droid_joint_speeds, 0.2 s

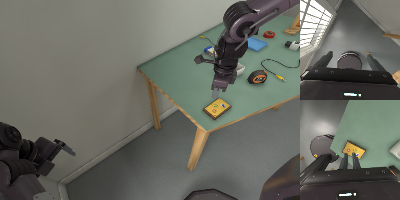R joints 31 122 -61 135 -53 2 109, 233 -439 122, 1 0 -100, 3 -100 0, 13. L joints 43 -15 -5 66 -20 -111 33, 612 47 146, 0 0 -100, 0 -100 0, 110. Torso joints 747. Base. Camera 255 11 595, 35 -54 -77, -90 -42 -12

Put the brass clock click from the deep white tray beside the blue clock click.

[0.06, 0.07, 0.12, 0.10, -0.11, 0.08, 0.10, 0.88, 0.00, 0.00, 0.00, 0.00, 0.00, 0.00, 0.00, 0.00, 0.000, 0.000, 0.000, 0.00]
